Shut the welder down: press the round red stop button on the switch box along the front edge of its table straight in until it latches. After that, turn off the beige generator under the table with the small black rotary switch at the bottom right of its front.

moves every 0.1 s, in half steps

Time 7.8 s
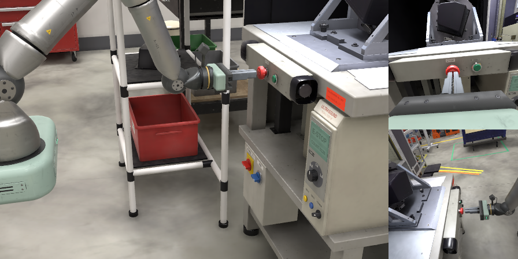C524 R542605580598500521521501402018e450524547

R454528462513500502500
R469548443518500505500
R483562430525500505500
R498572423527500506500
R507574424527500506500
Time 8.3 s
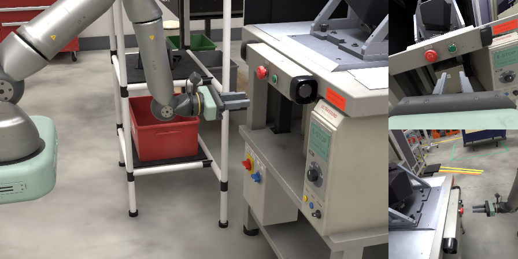C524 R537620563598500521520523405030e458531543

R513572424527500506500
R516572425525500507500
R520572426525500505500
R523574427527500504500
R525574427527498506500
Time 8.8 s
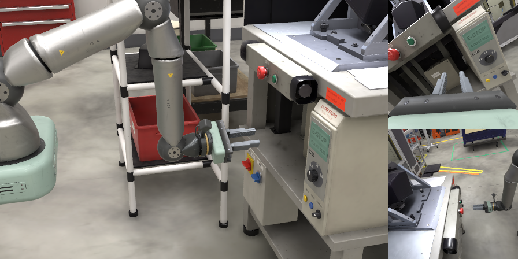C524 R542640542598500521519547414030e473549532

R527572428525498507500
R530572429525500507500
R530572431525500507500
R532572431525500507500
R537570431527500506500
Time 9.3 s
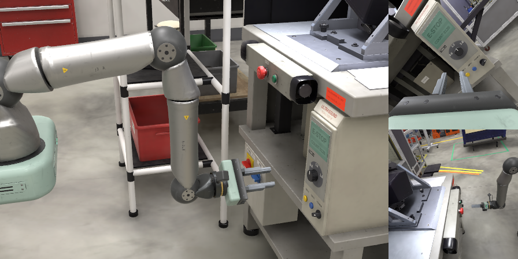C524 R551660523598500521516568428030e482568516

R540570435527500506500
R542570436525500507500
R543560444525500507500
R543550457525500507500
R539534472521500506500
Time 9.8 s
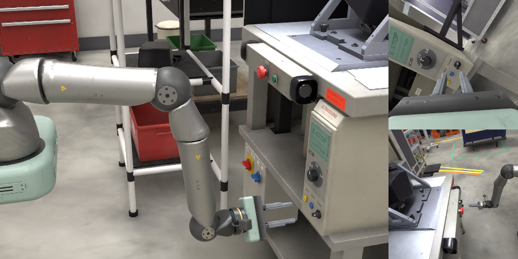C524 R562677508598500521512584447030e484588501

R531520486514500504500
R518508496507500502500
hold
hold
hold
R520498502499500503500
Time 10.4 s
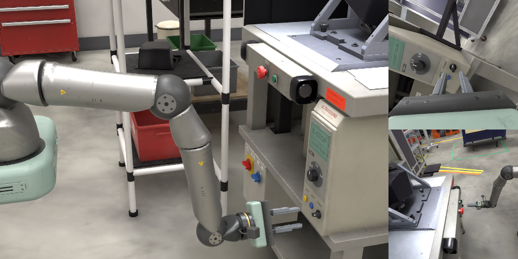C524 R566678507598500521511587451030e484591499

R537498505
R542498507
R540500508
R532500507
R521500506
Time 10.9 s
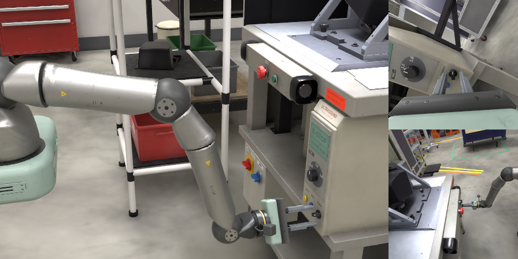C524 R576678509598500521510587451030e484594500

hold
hold
hold
hold
R500500500500500500470
hold
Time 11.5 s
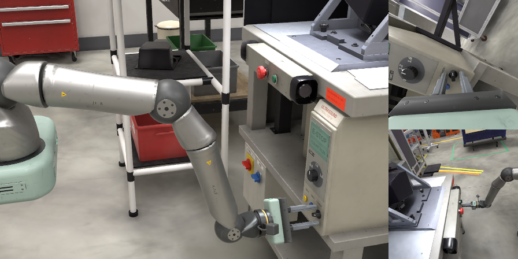C524 R577678509598501521510587451028e484594500

hold
hold
R500500500487500498500
R500500500461500491500
R500500500439500486500
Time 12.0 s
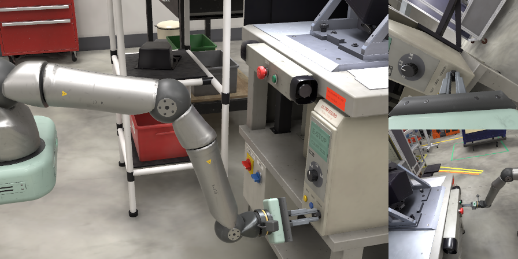C524 R577678509598500521513579440010e484594502

R500500500423500483500e499506549
R500500500416500481500
R500500500414500482500
R500500500425500484500
R500500500446500488500
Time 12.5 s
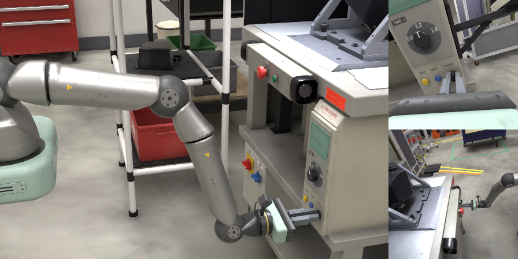C524 R577678509598500521521514403010e483597514

R500500500467500494500
hold
hold
R500500500498500501520
hold
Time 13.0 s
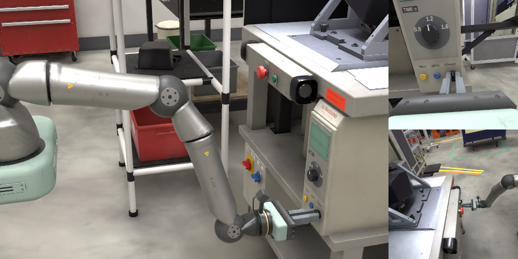C524 R577678509598500521521500402015e483597517

hold
hold
R497502499
R479500494
R456500489
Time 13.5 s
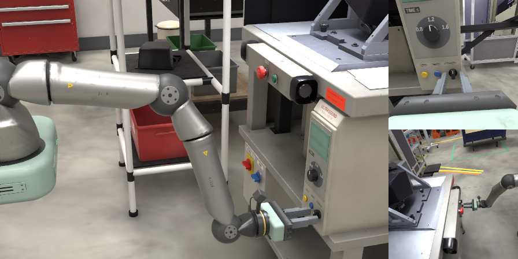C524 R574678508598501521521499402030e483596517

R436498485
R421500484500500500540e500482513
R415500484500500500540
R419500484500500500540
R434500486501500497540
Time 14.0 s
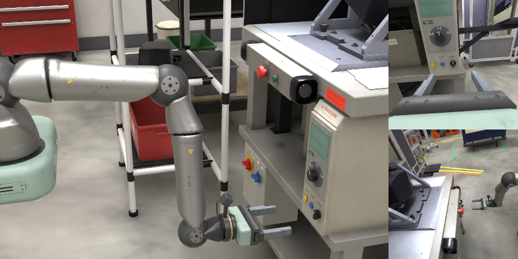C524 R552678504598501521521499402102e483591519

R453500490
R475500493500500500500
hold
R500500500
hold
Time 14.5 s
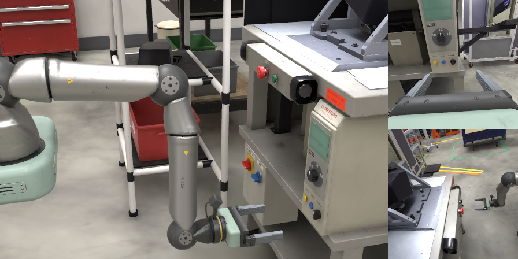C524 R548677503598501521521499402110e483591519

hold
hold
hold
hold
hold
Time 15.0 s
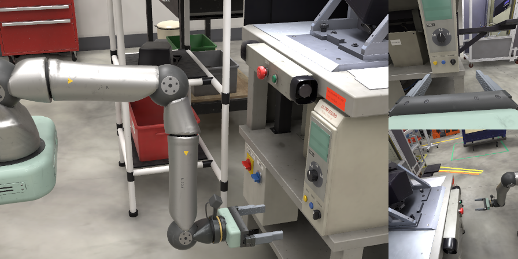C524 R548677503598501521521499402110e483591519

done
